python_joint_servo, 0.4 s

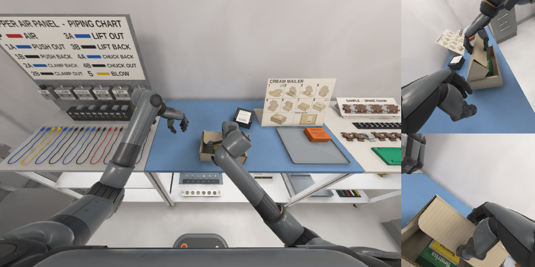R joints 6 18 -34 119 -21 -75 46, 550 -121 1017, 31 -5 -95, 95 -9 31, 52, tips 17 9 124, 26 78 125, 6 77 125, -15 76 121. L joints 29 18 -11 101 52 -94 -31, 578 107 1032, -3 -2 -100, -40 92 -1, 25, tips 17 -26 124, 25 -68 125, 6 -68 125, -14 -68 121. Torso joints 763. Base. Head 0 49. Camera 127 0 1515, 66 0 -75, 0 -100 0
right.servo_j([0.107, 0.308, -0.601, 2.072, -0.373, -1.302, 0.809])
right.gripper.move(0.052)
right.move_thumb(0.017, 0.009, 0.124)
right.move_index(0.026, 0.078, 0.125)
right.move_middle(0.006, 0.077, 0.125)
right.move_ring(-0.015, 0.076, 0.121)
left.servo_j([0.510, 0.315, -0.198, 1.766, 0.913, -1.633, -0.544])
left.gripper.move(0.025)
left.move_thumb(0.017, -0.026, 0.124)
left.move_index(0.025, -0.068, 0.125)
left.move_middle(0.006, -0.068, 0.125)
left.move_ring(-0.014, -0.068, 0.121)
torso.move(0.763)
base.move(0.000, 0.000, 0.000)
head.move(-0.001, 0.849)

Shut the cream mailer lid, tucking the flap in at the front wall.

right.servo_j([-0.046, 0.360, -0.675, 2.006, -0.623, -1.048, 1.013])
right.gripper.move(0.043)
right.move_thumb(0.017, 0.010, 0.124)
right.move_index(0.027, 0.079, 0.125)
right.move_middle(0.006, 0.078, 0.125)
right.move_ring(-0.015, 0.077, 0.121)
left.servo_j([0.512, 0.315, -0.199, 1.759, 0.913, -1.630, -0.547])
left.move_index(0.025, -0.067, 0.125)
head.move(-0.003, 0.849)
